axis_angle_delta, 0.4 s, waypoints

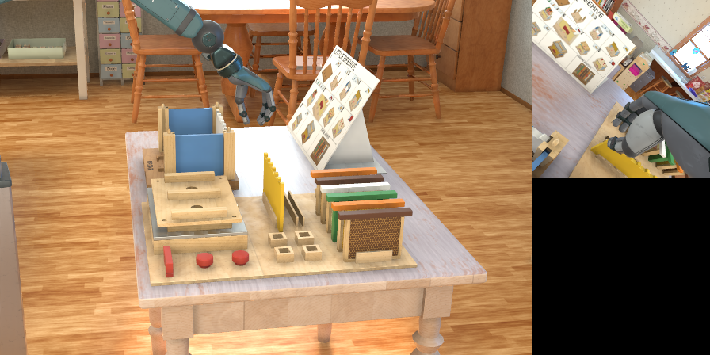R -68 -716 206, 0 0 -100, -20 -98 0, 19, tips 15 30 124, 24 63 125, 6 64 126. Base. Camera -1835 -36 804, 86 -35 -37, -37 -93 2

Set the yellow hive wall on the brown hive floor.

position: 0.1 0.0 0.0; gripper: 1.9; thumb: 0.0 0.0 0.0; index: 0.0 0.1 0.0; middle: 0.0 0.0 0.0
base: -10.0 0.0 0.1
